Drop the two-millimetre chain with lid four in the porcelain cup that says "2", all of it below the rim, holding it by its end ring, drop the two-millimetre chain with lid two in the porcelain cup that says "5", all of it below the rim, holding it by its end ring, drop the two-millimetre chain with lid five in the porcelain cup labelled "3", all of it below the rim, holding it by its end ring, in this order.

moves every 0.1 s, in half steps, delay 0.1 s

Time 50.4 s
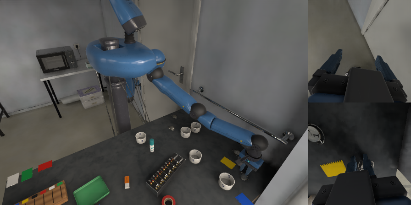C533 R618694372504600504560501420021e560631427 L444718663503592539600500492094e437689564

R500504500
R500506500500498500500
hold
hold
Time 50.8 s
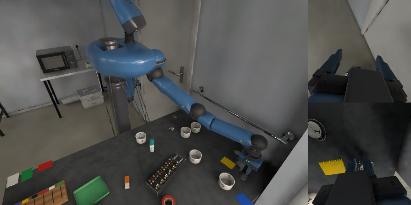C533 R618694372504600503563500423021e560632427 L444718663503592539600500492094e437689564

R500506500500502500497
hold
hold
R499506498500500500497
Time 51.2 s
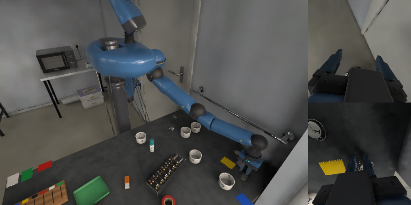C533 R618694372504600503563500422018e560632427 L444718663503592539600500492094e437689564

hold
R500506500500500500497
hold
R500506500500500500497
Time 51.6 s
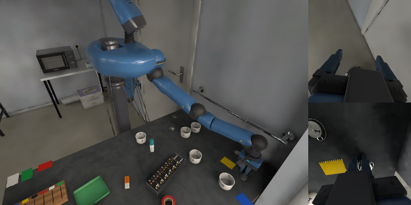C533 R618694372504600503563500423013e560632427 L444718663503592539600500492094e437689564

hold
R500506500500502500497
hold
hold
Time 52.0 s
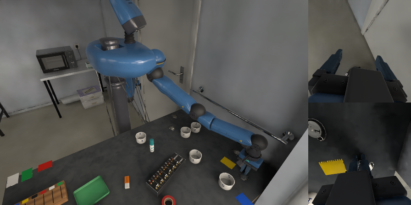C533 R618694372504600503563500422011e560632427 L444718663503592539600500492094e437689564

R500506500502500499500
hold
hold
hold
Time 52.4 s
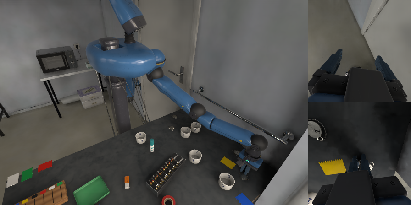C533 R618694372504600503563500423011e560632427 L444718663503592539600500492094e437689564

R500496500
R500484500500504500500
R501468497501524497497
R501462497501534497500
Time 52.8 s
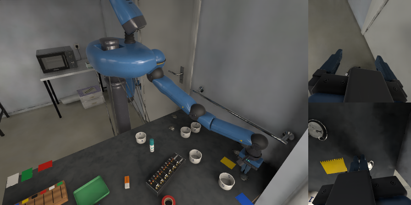C533 R618691372505600503557500418007e559633427 L444718663503592539600500492094e437689564

R499478498502522499500
hold
R502500499500500500500
R500500500500500500519
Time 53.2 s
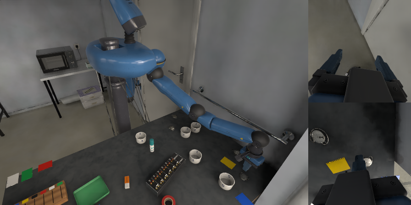C533 R618688371506600504549500413000e559633427 L444718663503592539600500492094e437689564

hold
hold
hold
hold
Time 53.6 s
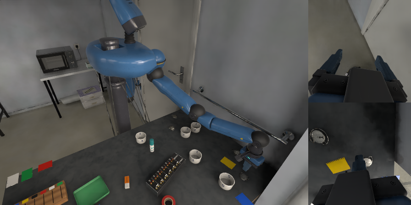C533 R618688372506600504549500413008e559633427 L444718663503592539600500492094e437689564

hold
R500500500
R500508500500496500500
R501518502499492503500
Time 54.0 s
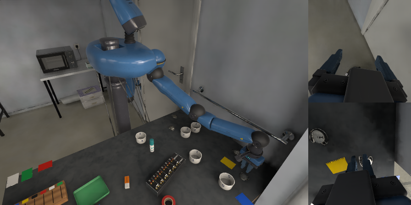C533 R618689372506600504550500413019e559633427 L444718663503592539600500492094e437689564

R501524502497488503500
R501522502497488503500
R501518502499492503500
R500512500499494503500
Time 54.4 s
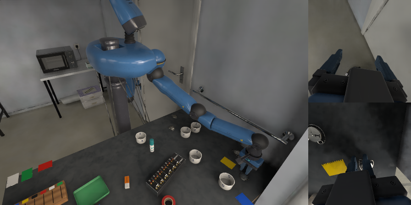C533 R618694372503600503556501417019e560631427 L444718663503592539600500492094e437689564

R500510500
R500510500
R500512500
hold
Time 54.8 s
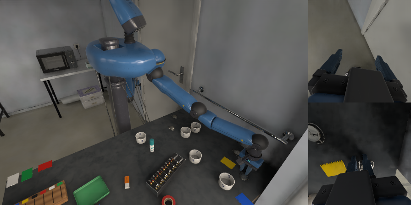C533 R618694372502600502558500418019e561630427 L444718663503592539600500492094e437689564

R500512500502500499495
hold
hold
hold
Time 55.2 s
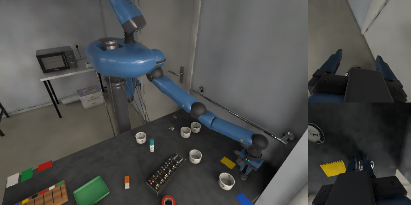C533 R618694372503600502558500418019e560630427 L444718663503592539600500492094e437689564

hold
R500512500502500499495
hold
R498512501501500502497
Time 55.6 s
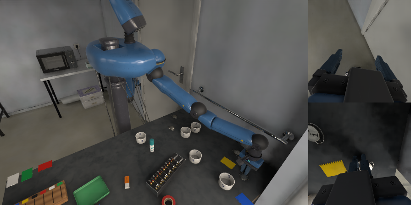C533 R618694372503600502558500418011e560630427 L444718663503592539600500492094e437689564

hold
R499512503502500499500
hold
hold
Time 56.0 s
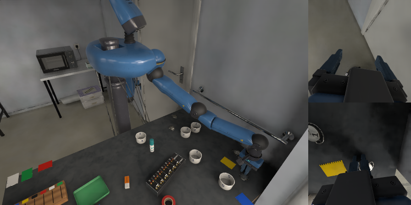C533 R618694372503600502558500419011e560631427 L444718663503592539600500492094e437689564

R498506501
R498498501
R498492501
R500486500500502500503
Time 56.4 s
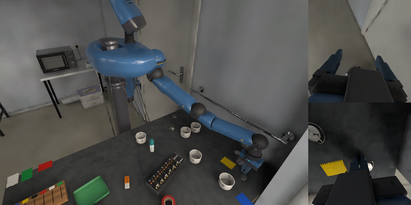C533 R618693372502600502558501419006e560632427 L444718663503592539600500492094e437689564

R500486500500504500500
hold
hold
hold
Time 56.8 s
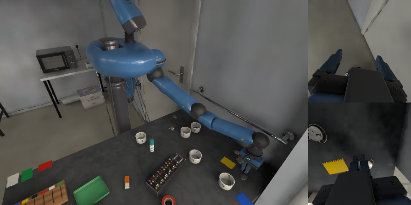C533 R618692372502600502557501418009e560631427 L444718663503592539600500492094e437689564

hold
hold
hold
hold
